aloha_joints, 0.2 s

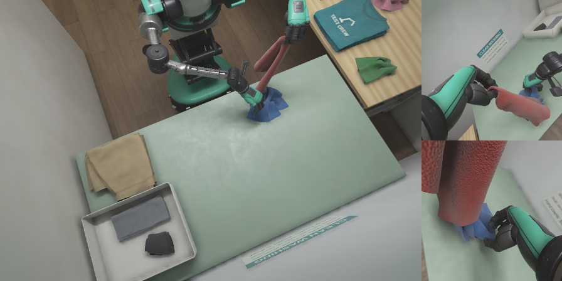R joints 116 15 -99 75 87 -48 22, 641 84 76, 4 4 -100, 73 68 5, 30, tips 15 24 125, 21 69 125, 4 69 125, -13 70 122, -28 72 109. L joints 121 50 -52 92 82 -91 21, 569 213 393, 23 -9 -97, -91 33 -25, 0, tips 16 -43 123, 24 -57 126, 5 -55 125, -13 -50 121, -28 -52 110. Torso joints 136. Base. Camera 1059 -291 1206, -27 9 -96, 38 92 -2
[2.106, 0.881, -0.915, 1.610, 1.428, -1.587, 0.375, 0.00, 0.016, -0.043, 0.123, 0.024, -0.057, 0.126, 0.005, -0.055, 0.125, -0.013, -0.050, 0.121, -0.028, -0.052, 0.110, 2.018, 0.268, -1.732, 1.317, 1.515, -0.839, 0.385, 0.31, 0.015, 0.024, 0.125, 0.021, 0.069, 0.125, 0.004, 0.069, 0.125, -0.013, 0.070, 0.122, -0.028, 0.072, 0.109, 0.136, 0.000, 0.000, 0.000]

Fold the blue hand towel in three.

[2.106, 0.881, -0.915, 1.609, 1.429, -1.587, 0.374, 0.00, 0.019, -0.072, 0.107, 0.020, -0.038, 0.117, 0.005, -0.047, 0.121, -0.013, -0.050, 0.121, -0.028, -0.053, 0.110, 2.002, 0.229, -1.735, 1.282, 1.502, -0.831, 0.394, 0.32, 0.015, 0.024, 0.125, 0.021, 0.069, 0.125, 0.004, 0.069, 0.125, -0.013, 0.070, 0.122, -0.028, 0.072, 0.109, 0.136, 0.000, 0.000, 0.000]
